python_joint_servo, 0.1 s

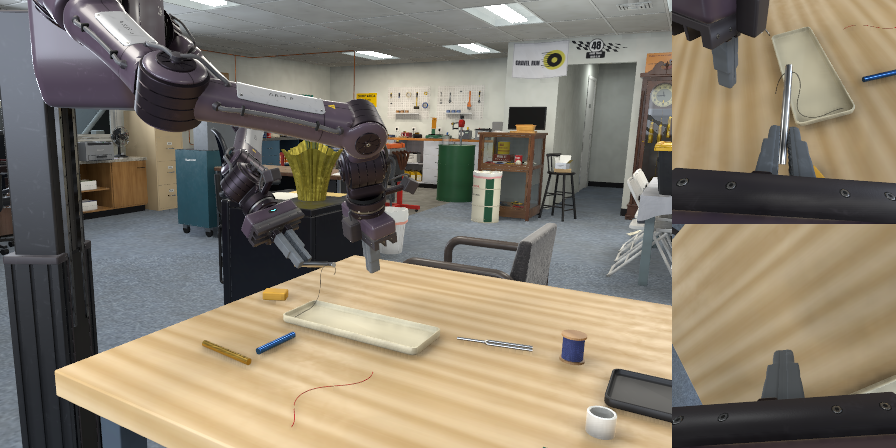R joints 48 35 -54 63 -67 -13 -107, 578 -184 73, 13 38 -92, 46 -84 -28, 0. L joints 49 13 -105 89 8 -47 -125, 443 -168 80, 60 -50 -63, -75 -63 -21, 9. Torso joints 898. Camera 486 -1172 334, 2 98 -18, 100 -2 1
right.servo_j([0.842, 0.612, -0.948, 1.107, -1.173, -0.223, -1.864])
right.gripper.move(0.000)
left.servo_j([0.862, 0.222, -1.829, 1.561, 0.131, -0.813, -2.181])
left.gripper.move(0.009)
torso.move(0.898)

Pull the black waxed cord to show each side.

right.servo_j([0.848, 0.617, -0.958, 1.124, -1.184, -0.245, -1.854])
right.gripper.move(0.040)
left.servo_j([0.870, 0.217, -1.829, 1.562, 0.115, -0.828, -2.189])
left.gripper.move(0.000)
